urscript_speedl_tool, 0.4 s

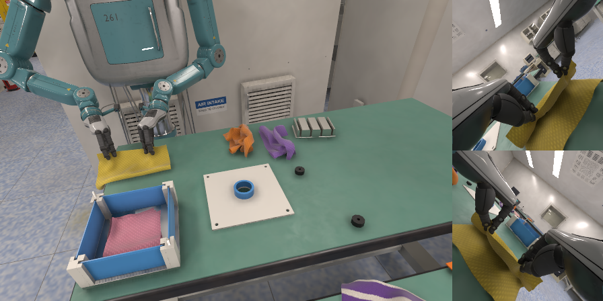R -408 445 655, 21 90 -38, 43 -43 -79, 0, tips 12 42 125, 23 47 125, 3 51 126. L -292 454 676, -6 90 -43, 11 44 89, 0, tips 13 -42 124, 25 -46 124, 2 -49 126. Base. Camera 503, -5 57 82, 100 8 0

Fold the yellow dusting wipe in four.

speedl(in_tool([0.009, -0.059, 0.009, -0.08, 0.01, 0.00]), a=5) # right
rq_move(255) # right
set_thumb([0.000, 0.000, 0.000]) # right
set_index([0.000, 0.000, 0.000]) # right
set_middle([0.000, 0.000, 0.000]) # right
speedl(in_tool([0.020, 0.055, 0.004, 0.08, -0.01, 0.02]), a=5) # left
rq_move(255) # left
set_thumb([0.000, 0.000, 0.000]) # left
set_index([0.000, 0.000, 0.000]) # left
set_middle([0.000, 0.000, 0.000]) # left
set_base([0.000, 0.000, 0.000])
